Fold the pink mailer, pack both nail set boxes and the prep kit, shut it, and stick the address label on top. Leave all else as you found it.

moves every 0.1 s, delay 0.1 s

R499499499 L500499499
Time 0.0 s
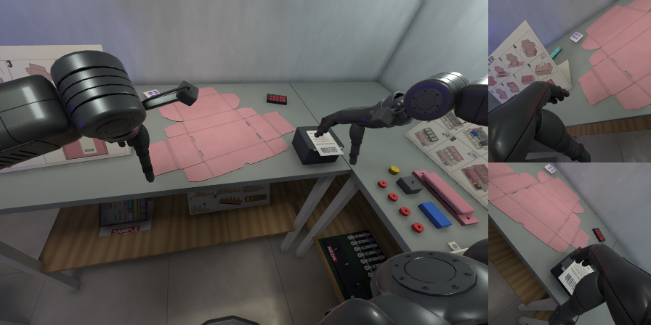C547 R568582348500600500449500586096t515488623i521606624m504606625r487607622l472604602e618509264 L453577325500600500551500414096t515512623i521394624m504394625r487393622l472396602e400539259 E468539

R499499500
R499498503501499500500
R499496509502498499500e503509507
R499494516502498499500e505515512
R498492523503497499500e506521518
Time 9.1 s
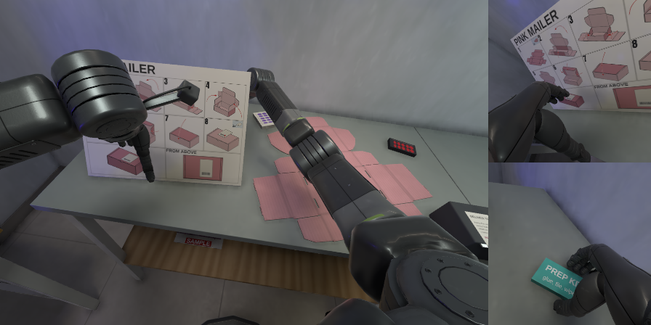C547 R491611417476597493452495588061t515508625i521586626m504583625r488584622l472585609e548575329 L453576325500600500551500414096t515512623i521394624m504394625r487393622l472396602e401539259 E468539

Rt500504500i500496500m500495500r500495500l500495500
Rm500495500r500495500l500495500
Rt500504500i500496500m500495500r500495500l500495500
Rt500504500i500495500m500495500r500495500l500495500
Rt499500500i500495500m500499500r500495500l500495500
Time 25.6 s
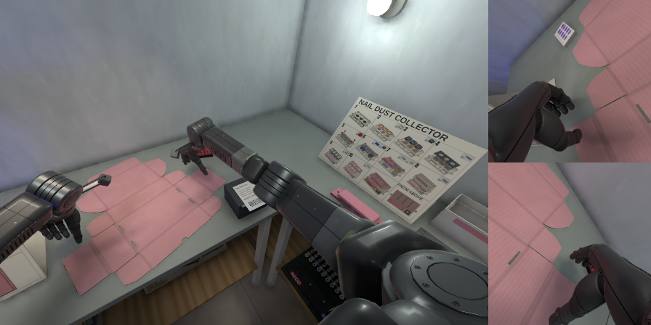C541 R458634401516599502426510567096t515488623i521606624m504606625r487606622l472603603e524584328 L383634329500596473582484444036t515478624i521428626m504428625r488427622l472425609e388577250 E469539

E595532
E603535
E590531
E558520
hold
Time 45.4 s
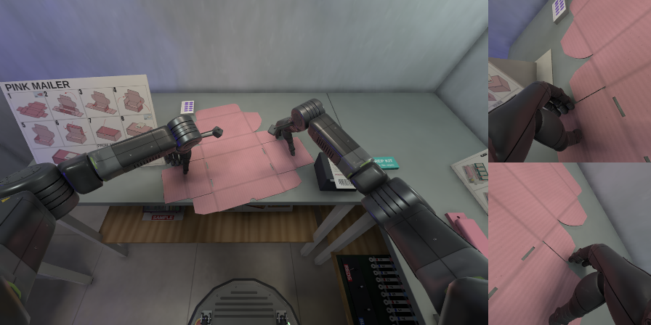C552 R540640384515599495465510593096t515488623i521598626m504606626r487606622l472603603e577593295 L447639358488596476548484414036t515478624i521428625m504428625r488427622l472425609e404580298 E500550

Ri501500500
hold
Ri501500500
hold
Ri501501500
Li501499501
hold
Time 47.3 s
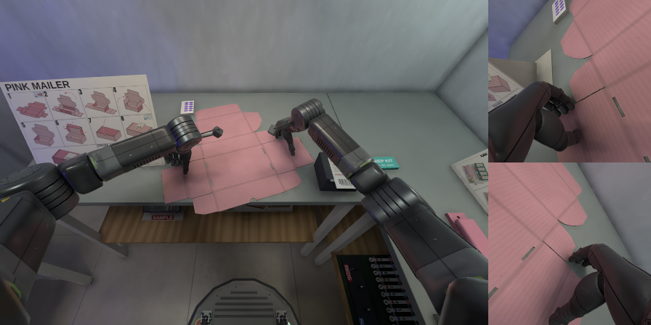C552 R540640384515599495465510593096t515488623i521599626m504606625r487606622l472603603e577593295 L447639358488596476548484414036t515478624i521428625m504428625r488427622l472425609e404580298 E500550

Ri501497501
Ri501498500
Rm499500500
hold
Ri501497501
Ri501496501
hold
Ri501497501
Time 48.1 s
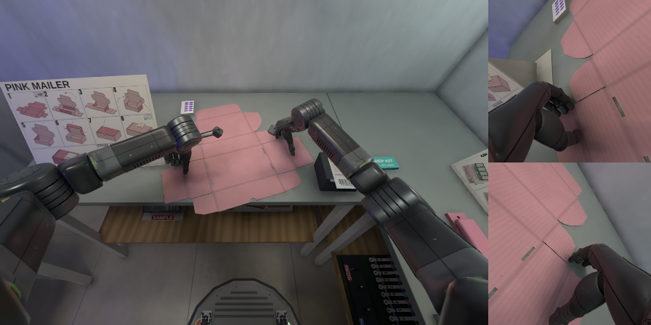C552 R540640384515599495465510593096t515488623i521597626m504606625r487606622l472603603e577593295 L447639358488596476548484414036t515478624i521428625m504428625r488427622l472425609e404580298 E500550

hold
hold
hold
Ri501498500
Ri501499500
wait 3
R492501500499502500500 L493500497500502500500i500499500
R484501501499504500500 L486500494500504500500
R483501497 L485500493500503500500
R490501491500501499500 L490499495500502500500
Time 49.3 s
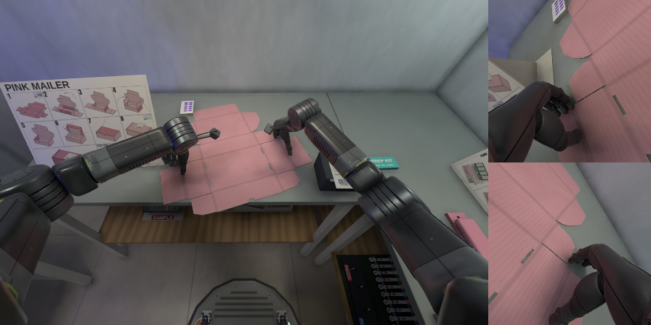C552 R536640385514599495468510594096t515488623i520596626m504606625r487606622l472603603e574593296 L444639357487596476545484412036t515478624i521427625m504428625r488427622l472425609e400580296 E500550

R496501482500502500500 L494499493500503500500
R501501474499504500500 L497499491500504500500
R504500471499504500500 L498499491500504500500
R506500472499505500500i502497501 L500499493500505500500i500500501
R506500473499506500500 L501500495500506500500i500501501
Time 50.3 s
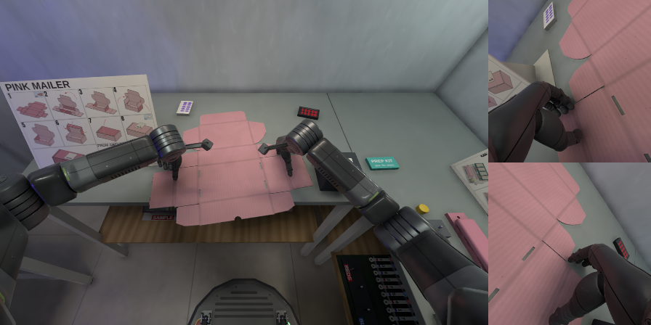C552 R537640361514599493484509598096t515488623i522597626m504606625r487606622l472603603e585603282 L441639352483596479530484406036t515478624i521427626m504428625r488427622l472425609e394579291 E500550

R505500476499506500500 L504500498500506500500
R504500477499506500500e509503490 L504499498500506500500
R504500479499505500500e508503491 L504499498500506500500
R504500480499504500500i500498501 L504499498500505500500i500499500
R503500482499504500500 L504499497500504499500
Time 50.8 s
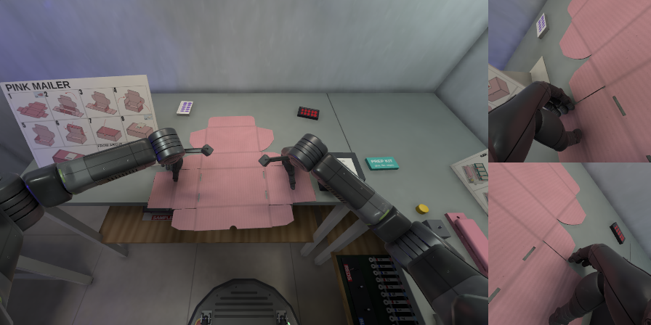C552 R538640350512599491495509599096t515488623i521598626m504606625r487606622l472603603e589606275 L442640351480596481519485403035t515478624i521429625m504428625r488427622l472425609e392578291 E500550

R503500484499504499500 L503499497500503499500
R502500487499503500500 L502499497500503500500i501500501
R502500489499502500500i501498500 L502499497500503500500
R501500493i501499500
Ri501500500
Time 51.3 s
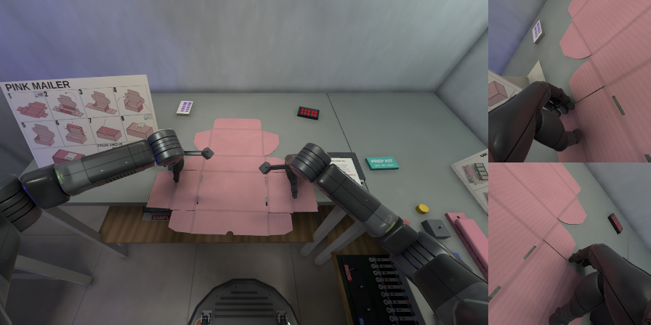C552 R539640342512599490501510600096t515488623i520598626m504606625r487606622l472603603e591608271 L444639350480596482513485402036t515478624i521427626m504428625r488427622l472425609e391577290 E500550

L501500499
Ri501499500
Li500501499
hold
Ri501499500m501500500
hold
Ri501498501
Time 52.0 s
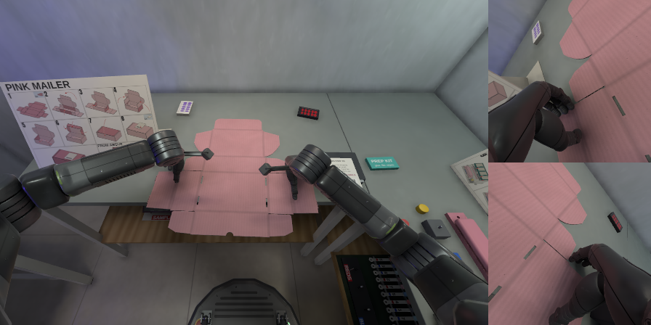C552 R540640341512599490501510600096t515488623i521599626m504606625r487606622l472603603e591608271 L444639350480596482512485402036t515478624i521428625m504428625r488427622l472425609e391577290 E500550

Ri501497501
hold
hold
hold
Rm499500500
Li500500501
hold
hold
Li501500500
Ri501497501
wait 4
Ri501498500
hold
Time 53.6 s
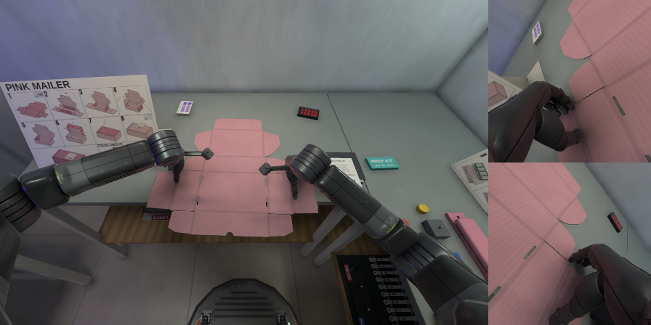C552 R540640341512599490501510600096t515488623i521598626m504606625r487606622l472603603e591608271 L444639350480596482512485402036t515478624i521428626m504428625r488427622l472425609e391577290 E500550

Ri501499500
hold
Ri501498501
Li500500499
hold
hold
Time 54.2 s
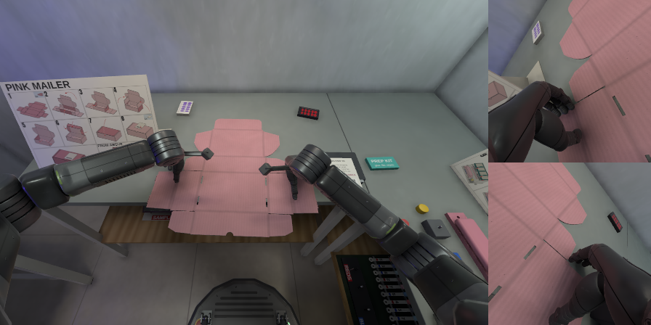C552 R540640341512599490501510600096t515488623i521598626m504606625r487606622l472603603e591608271 L444639350480596482512485402036t515478624i521428625m504428625r488427622l472425609e391577290 E500550

hold
Ri501499500
Ri501500500 Li501500501
hold
hold
Ri501500500
hold
Ri502501499
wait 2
Ri501498501
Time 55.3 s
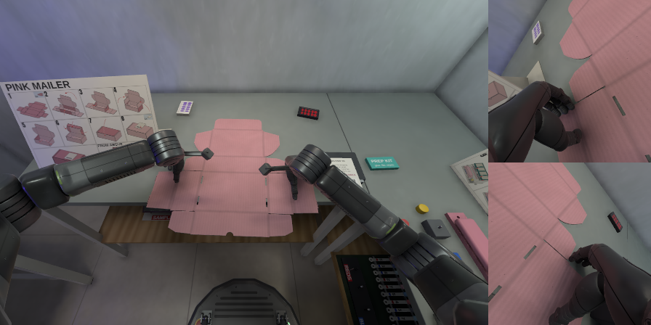C552 R540640341512599490501510599096t515488623i521599625m504606625r487606622l472603603e591608271 L444639350480596482512485402036t515478624i521428626m504428625r488427622l472425609e391577290 E500550

Ri501496502
hold
Ri501498500
Ri501499500
Ri501500500
hold
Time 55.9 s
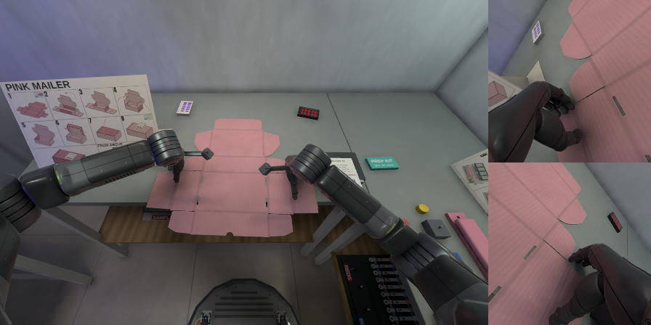C552 R540640341512599490502510600096t515488623i521598626m504606625r487606622l472603603e591608271 L444639350480596482512485402036t515478624i521428626m504428625r488427622l472425609e391577290 E500550

hold
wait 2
R501497501499501501500i501500500 L501498500
R501480506497503504500 L502486500500501500500
R502462512494506508500 L504474498501502500500i500499499
R504466517490511514500i500505499 L507475487503507498500i499500500
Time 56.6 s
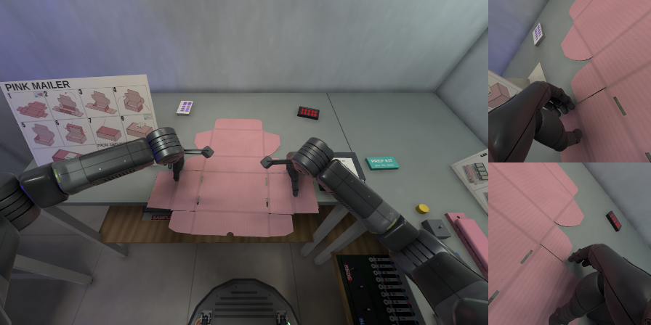C552 R540634343507599487504513599096t515488623i522599626m504606625r487606622l472603603e591608272 L444636350480596483511485402036t515478624i522428626m504428625r488427622l472425609e391577290 E500550

R506480520486515520500i499507498 L511486475504513495500
R506487522484517523500 L512496469505516494500
R506489522484517523500 L513501468505517493500e479497477
R506491522484517522500 L513504467506517493500e480496476
R506491521485518522500 L513504466506517493500
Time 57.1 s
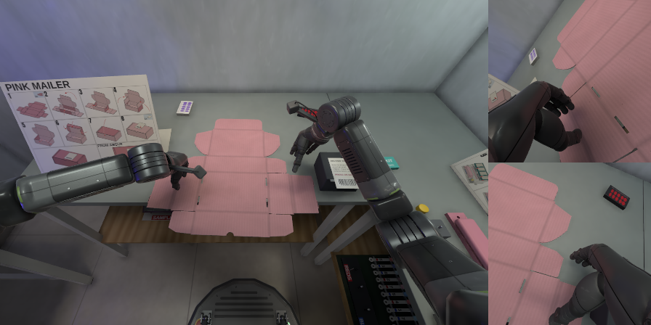C552 R541624354464586465520544588096t515488623i521605624m504606625r487606622l472603603e585604282 L451631337487599496485494401036t515478624i521428626m504428625r488427622l472425609e382574282 E500550

R506491520485518522500 L512504467505517493500
R506492520485518522500 L512504467505517494500
R505492520485518523500 L512504467506517493500
R505492519485517522500 L512504468506516493500
R505492518485517522500 L512504468506516493500
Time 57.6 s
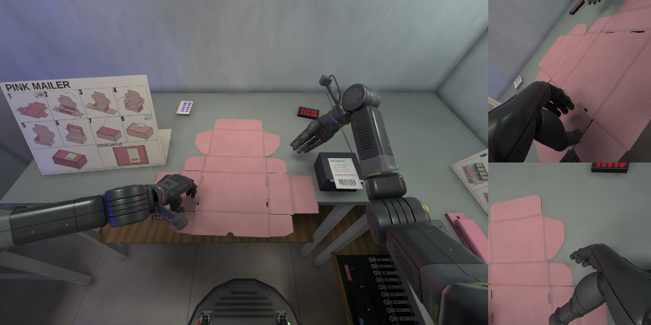C552 R542619365421550464520575563096t515488623i521605624m504606625r487606622l472603603e578599290 L457634320500600509455508411036t515478624i521428626m504428625r488427622l472425609e373573269 E500550

R505492518484518522500 L513504467506517493500
R504493518484518522500 L512504467505517494500
R503496518485517522500 L512504467505517494500
R501514514489514517500 L512505468506517493500
R500529509492510511500 L512504470505516493500
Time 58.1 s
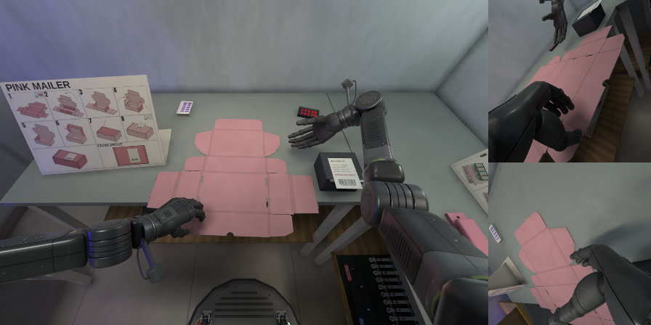C552 R543615376401505485499594535096t515488623i521605624m504606625r487606622l472603603e575593296 L464637303516597517431523431036t515478624i521428626m504428625r488427622l472425609e368572257 E500550

R500524504496505506500 L507502481503510496500
hold
L501500499
hold
hold
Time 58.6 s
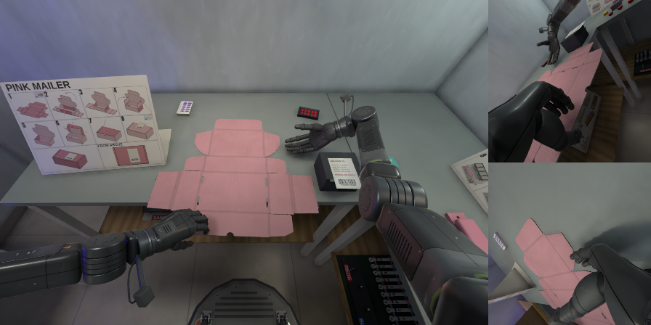C552 R543623378400496492494595531096t515488623i521605624m504606625r487606622l472603603e574591298 L467638296523596518425529441036t515478624i521428626m504428625r488427622l472425609e367571253 E500550

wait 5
R500499499 Lt506498500i501495500m500499500
Lt532482497i502475498m500486503r499494501l500499500
Lt549462484i504452490m500462502r499481502l497490499
Lt545444467i504444479m500439490r496449492l493477495
Lt516438456i504459478m500440478r496438477l490463485
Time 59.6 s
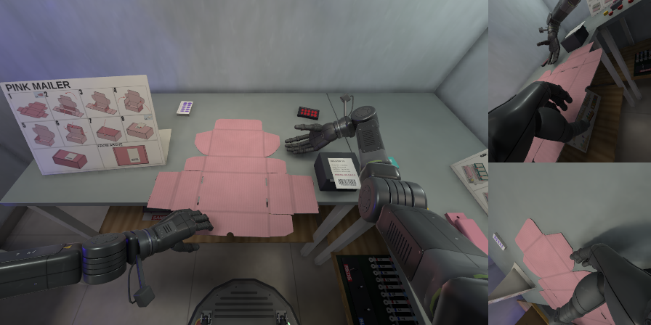C552 R543623378400497492494595531096t515488623i521605624m504606625r487606622l472603603e574592297 L467638296523596518425529441041t546463622i523402624m504411629r487419623l472423609e367572253 E500550

Lt491452464r497458480l492467481
Lt485473480i501493493r499483487l496480486
Lt492492495i500495494m500492492r499492492l498491492
Lt495498500i500495494l498494494
Lt497499500
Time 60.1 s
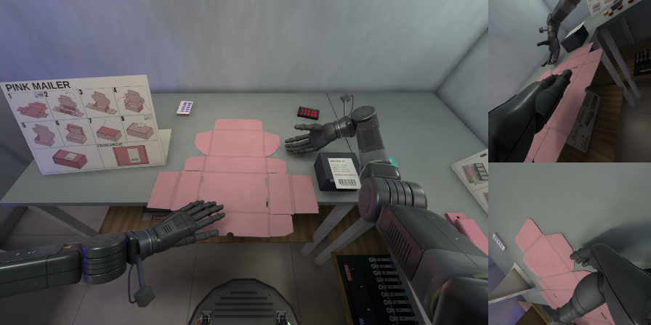C552 R543623378400497492494595531096t515488623i521605624m504606625r487606622l472603603e574592297 L467638296523596518425529441027t559397575i527360601m504350606r483359602l461381590e367572253 E500550

hold
hold
hold
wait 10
L495513493500501500500
L490527486500502500500
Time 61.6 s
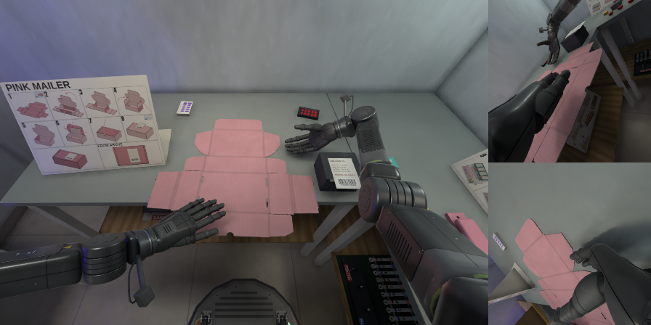C552 R543623378400497492494595531096t515488623i521605624m504606625r487606622l472603603e574592297 L467638296523596518425529441030t555396575i527356596m504347602r482355598l460377585e367572253 E500550

L490535485e501510489
L494535489500501500500
L497528493
L499518497
L500513499
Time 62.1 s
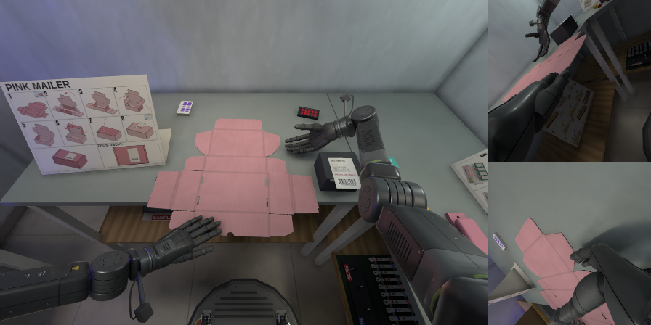C552 R543623378400497492494595531096t515488623i521605624m504606625r487606622l472603603e574592297 L463655291524596517424529443030t555396575i527356596m504346601r482355598l460377585e368577248 E500550

R499499499 L501513499m501501501
R490499500 L501508499
R480499500 Lr501500500
R476499500
R476500500
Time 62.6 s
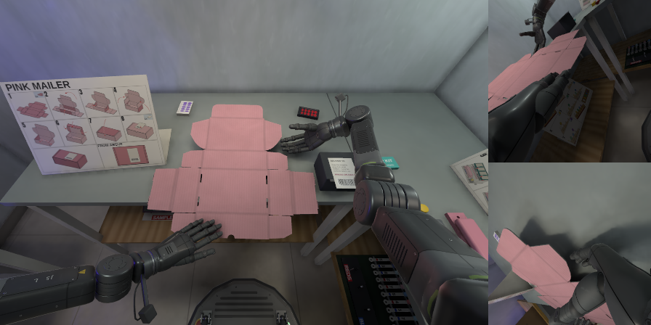C552 R537622378400497492494595531096t515488623i521605624m504606625r487606622l472603603e572594297 L463659291524596518424530443030t555396575i527356596m505347602r482354596l460377585e369581247 E500550

R475500501 Lr500501501
R477499501 L500497500
R486499500 L502484504m499501501r500502502
R496499499 L506471509500499500500m499500500
L515475517500498500500
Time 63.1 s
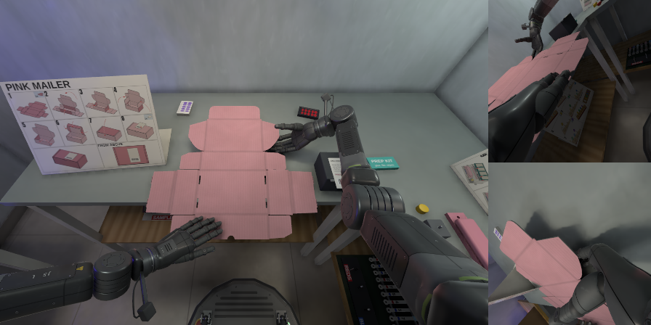C552 R527623379400497492494595531096t515488623i521606624m504606625r487606622l472603603e566596296 L464655292524596518424529442030t555396575i527356596m504347602r483355598l460377585e369579248 E500550

L523487526500496500500r500499500
L527493531500495500500
L527494531500495500500
R500498499 L527494531500495500500r500500499e521515532
Ri501500500 L526495530500495500500r499499499
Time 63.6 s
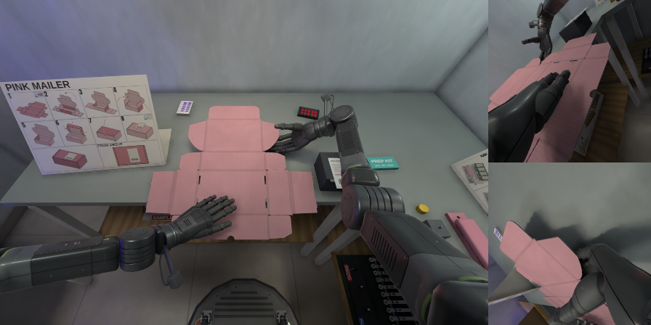C552 R527623379400497492494595530096t515488623i521606624m504606625r487606622l472603603e566596296 L476649306522596519429529436030t555396575i527356596m504347602r483355598l460377585e375584260 E500550

R501498499501500501500 L522500525501496500500r499500500
R501499499 L516506518501497500500
L509511511r500501500
L503515504
R500498498 L500518501r501500500
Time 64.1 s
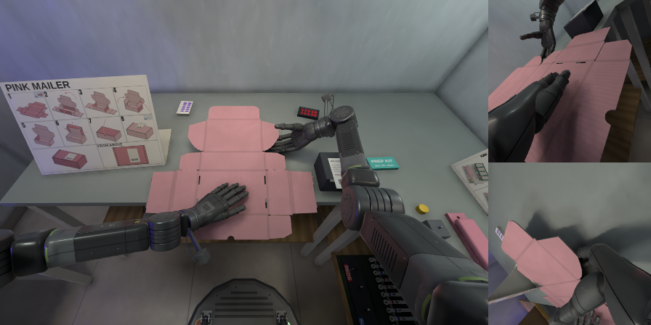C552 R527623378400496492493595531096t515488623i522606624m504606625r487606622l472603603e566597296 L485652317521596520432529433030t555396575i527356596m504346602r482355597l460377585e384591271 E500550

R500498498501500500500 L500517500
Ri499499500 L500512500m501503503
Li500502502
L499506499m501504505l500500499
Lm501503504r500503504
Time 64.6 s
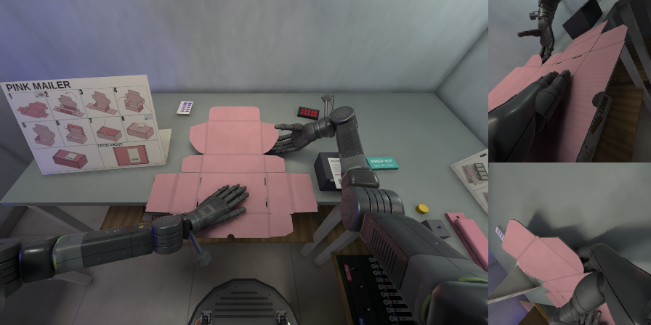C552 R527622378400496492493595532096t515488623i521607623m504607625r487606622l472603603e566597296 L485656318523595523433533434032t555396575i527355594m504343597r482352594l460377585e386595268 E500550

Ri500498501 Li500502503r500504504
Ri500496501 Lm500505506l500500501
Ri500495501 Lm500505507r500504505l500500501
Ri500494502 Li500504505m500506508r500505506
Ri501494502 Li500505506m501507509r500506507
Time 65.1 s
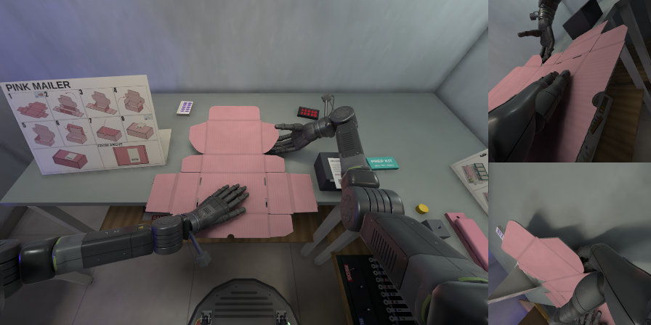C552 R527622378400496492493595532096t515488623i521605624m504607625r487606622l472603603e566597296 L485656318523594523433533434033t555396575i527354594m504343597r482352594l460377585e386595268 E500550

Ri501493502 Lm501509510r500507507
Ri501492502 Li500505506m501509510r500507507
Ri500493502 Lr500506507
Ri500493502 Lr500506507
Ri500493502 Li500503504
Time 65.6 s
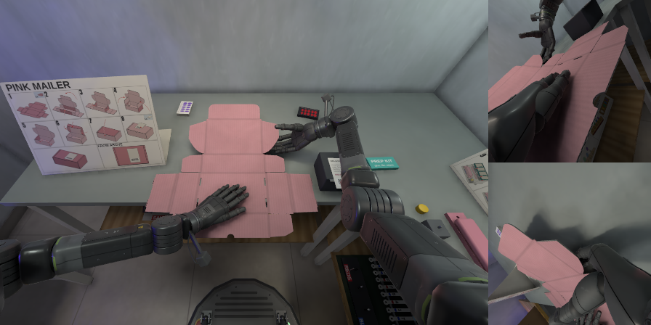C552 R527622378400496492493595532096t515488623i521601625m504607625r487606622l472603603e566597296 L485656318524594524433534434031t555396575i527356597m504345600r482355597l460377585e386595268 E500550

Ri500493502 Li500503503
Lm501508509
Ri500494501 Li500504504
Ri500495501 Li500503503r501506506
Ri500497500 Li500502502m501507507
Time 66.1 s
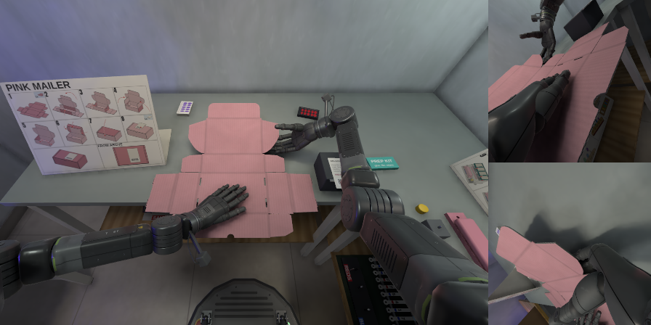C552 R527622378400496492494595532096t515488623i521597627m504607625r487606622l472603603e566597296 L485656318524594524433534434030t555396575i527358598m504346602r482356598l460377585e386595268 E500550

Ri500498500
Li500502501
Li500502501m501508508r501504505
Li500502500
Ri500495501 Li500501499
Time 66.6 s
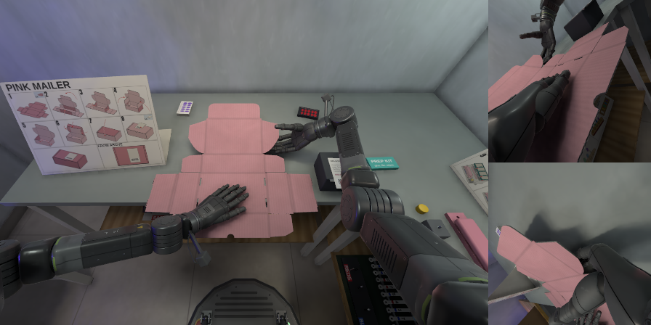C552 R527622378400496492493595532096t515488623i521599626m504607625r487606622l472603603e566597296 L485656318524594524433534434029t555396575i527358598m504347602r482356598l460377585e386595268 E500550

Li500501499r500504504
Ri500494501 Li500502500r500505505
Lr500505505
Ri500493502
Li500501500m500510510
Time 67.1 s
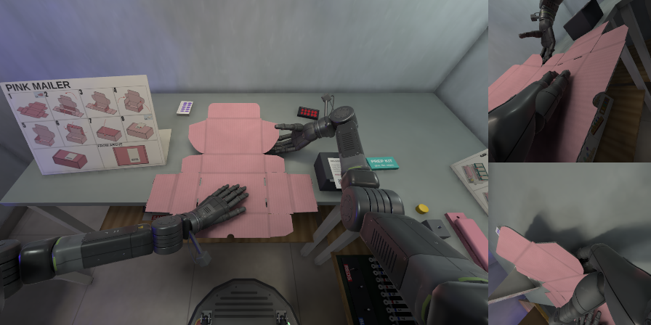C552 R527622378400496492493595532096t515488623i521598626m504607625r487606622l472603603e566597296 L485656318524594524433534434030t555396575i527358595m505346601r482355597l460377585e386595268 E500550

Li500501502
hold
Ri501495501
Ri501496500 Li500501502m501510511
Ri501497500 Li499501503
Li499502503m501511511
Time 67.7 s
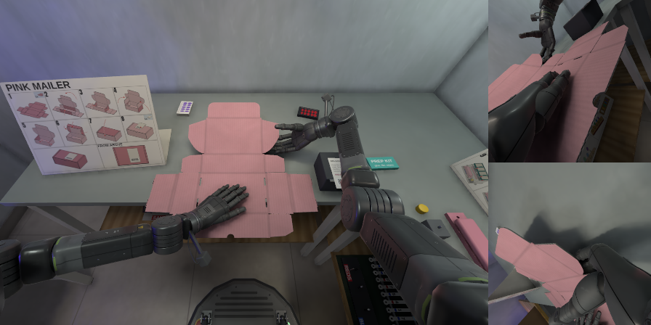C552 R527622378400496492494595532096t515488623i521597627m504607625r487606622l472603603e566597296 L485656318524594524433534434030t555396575i527357596m504346601r482355597l460377585e386595268 E500550

R500499500
Ri500495501 Li500502503
Li500503504
Li500502503m501511511
Ri500494502 Li500501502
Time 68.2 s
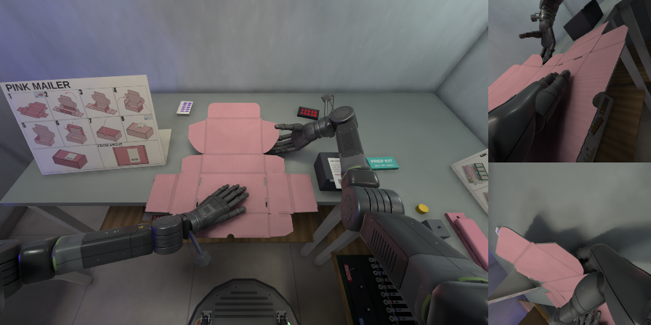C552 R527622378400496492493595532096t515488623i521598626m504607625r487606622l472603603e566597296 L485656318524594524433534434030t555396575i527357597m504346601r482355598l460377585e386595268 E500550

hold
Ri500495501 Li500501501
hold
Ri501498500 Li500502502
Lm501511511
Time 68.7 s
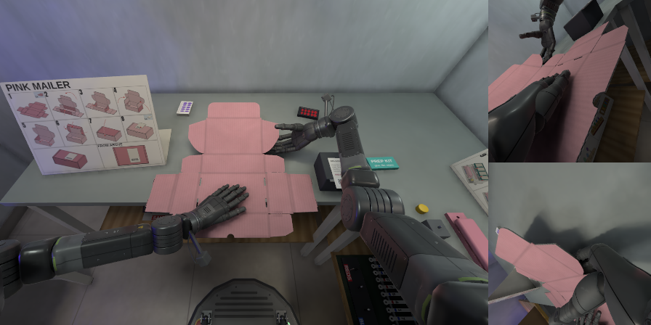C552 R527622378400496492494595532096t515488623i520597626m504607625r487606622l472603603e566597296 L485656318524594524433534434030t555396575i527357598m504346602r482356598l460377585e386595268 E500550

Ri501498500 Li500501500
Lm501511511
hold
Ri500495501 Li500500499r501503504
Ri500494502 Lr501503503
Ri500493502 Li500500499
Ri500494501 Li500500498
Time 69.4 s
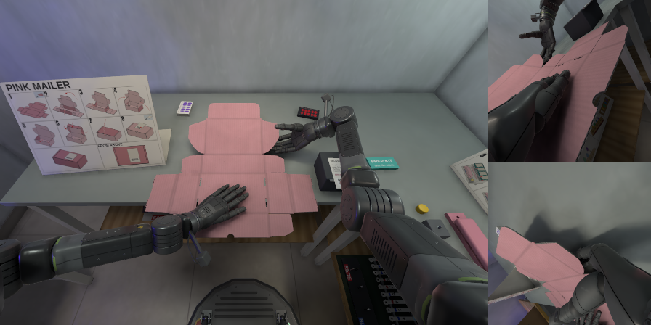C552 R527622378400496492493595532096t515488623i521599626m504607625r487606622l472603603e566597296 L485656318524594524433534434029t555396575i527357598m504347602r482356598l460377585e386595268 E500550

Li501499497
Li501499496
Li501498495r500503503
Ri501495501 Li500497494r500503503
Li500500499
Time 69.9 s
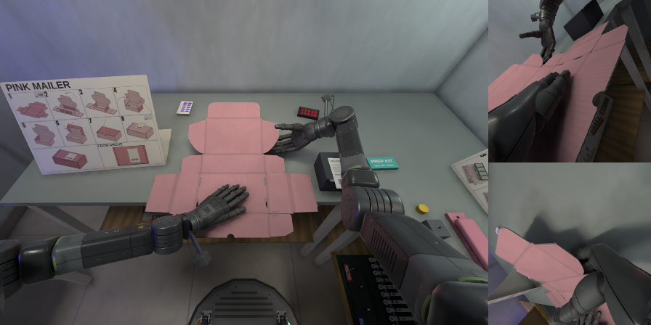C552 R527622378400496492493595532096t515488623i520597626m504607625r487606622l472603603e566597296 L485656318524594524433534434030t555396575i527356595m505346601r483355597l460377585e386595268 E500550

Li499502503r500503504
Li499504506r500504504
Ri500495501 Lr500504504
Lm500513512
Li500501502r500504505
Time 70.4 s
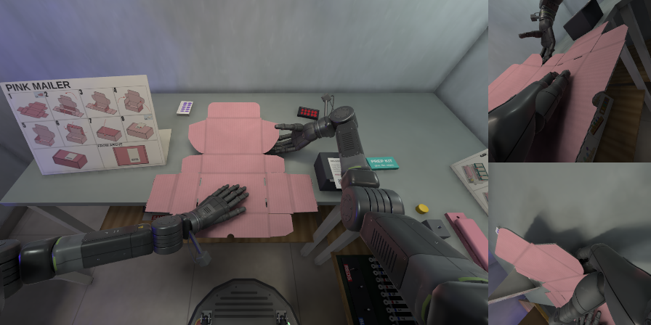C552 R527622378400496492493595532096t515488623i521597626m504607625r487606622l472603603e566597296 L485656318524594524433534434030t555396575i527357596m504346601r482355597l460377585e386595268 E500550

Ri500495501 Lm501513513
hold
Li500500501
Lr500503504
hold
Li501500500r500502503
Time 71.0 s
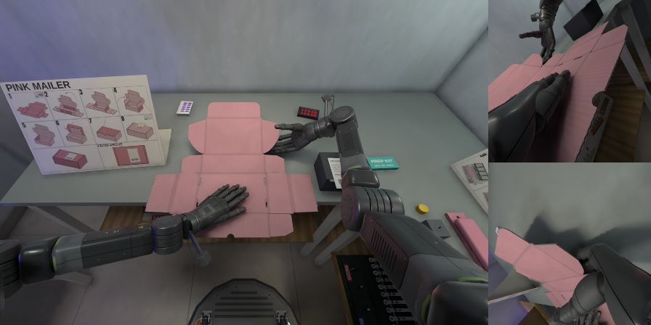C552 R527622378400496492493595532096t515488623i521597626m504607625r487606622l472603603e566597296 L485656318524594524433534434030t555396575i527356596m504346602r482355598l460377585e386595268 E500550

Li500501501r500503503
Lr500504504
Lr500503502
Li500500499m501513512
hold
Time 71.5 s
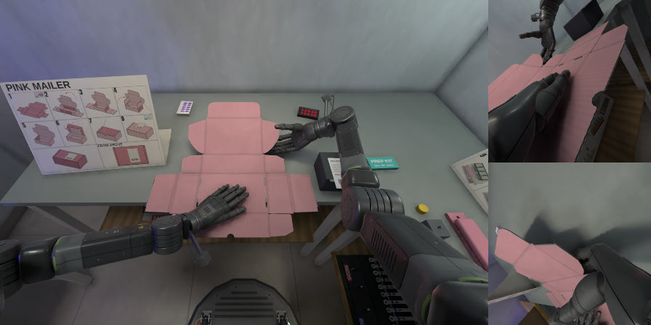C552 R527622378400496492494595532096t515488623i520597626m504607625r487606622l472603603e566597296 L485656318524594524433534434030t555396575i527356597m504347602r482356599l460377585e386595268 E500550

R499497496504498502500 Li500501500r500502501
R498490487514491506500i501496501 Li500500501r500502500
R497485477523486509500
R497484472528484511500e508517483 Lr500502500
R498485471529483510500i499495501e517512485 Li500501501r500503501
